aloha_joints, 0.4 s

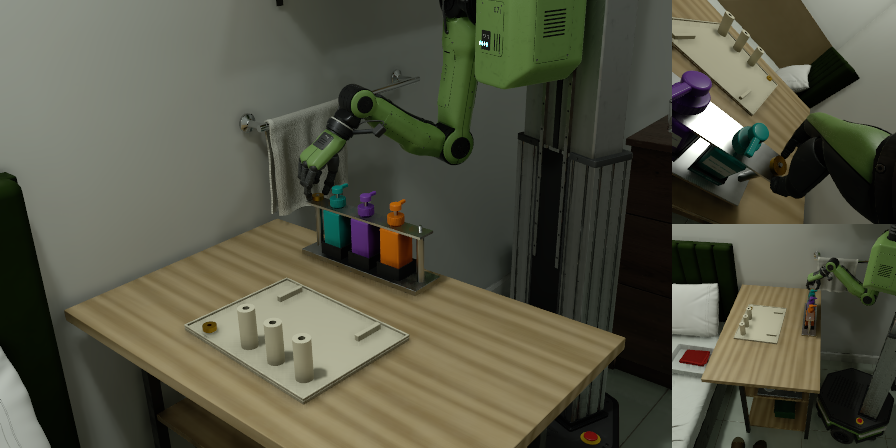R joints 2 1 124 -87 -20, 465 -174 903, 6 -22 -97, 96 27 0, 18, tips 15 24 125, 15 70 126, 6 43 74, -10 40 66. Torso joints 751. Base. Camera 1099 1277 1505, -39 -83 -40, -90 44 -5
[0.027, 0.017, 2.166, -1.516, -0.345, 0.19, 0.015, 0.024, 0.125, 0.015, 0.070, 0.126, 0.006, 0.043, 0.074, -0.010, 0.040, 0.066, 0.751, 0.000, 0.000, 0.000]

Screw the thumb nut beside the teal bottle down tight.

[0.028, 0.014, 2.161, -1.511, -0.346, 0.17, 0.015, 0.027, 0.125, 0.015, 0.067, 0.126, 0.006, 0.043, 0.074, -0.010, 0.041, 0.065, 0.751, 0.000, 0.000, 0.000]
